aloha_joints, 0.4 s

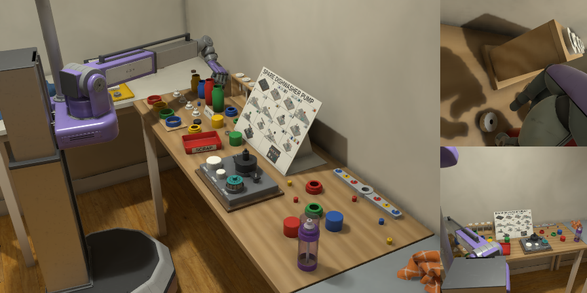R joints -38 84 274 -38 -101 80, 670 342 892, -27 -22 -94, 63 -78 0, 16, tips 15 23 122, 15 72 123, 7 36 87, -8 31 78, -18 32 70. Torso joints 662. Base. Camera 109 -1833 1856, 21 84 -50, 96 -27 -5
[-0.663, 1.470, 0.274, -0.666, -1.759, 1.403, 0.17, 0.015, 0.023, 0.122, 0.015, 0.072, 0.123, 0.007, 0.036, 0.087, -0.008, 0.031, 0.078, -0.018, 0.032, 0.070, 0.662, 0.000, 0.000, 0.000]

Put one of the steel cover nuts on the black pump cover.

[-0.662, 1.463, 0.274, -0.663, -1.750, 1.408, 0.17, 0.015, 0.023, 0.122, 0.014, 0.072, 0.123, 0.006, 0.036, 0.086, -0.008, 0.031, 0.077, -0.018, 0.032, 0.070, 0.662, 0.000, 0.000, 0.000]
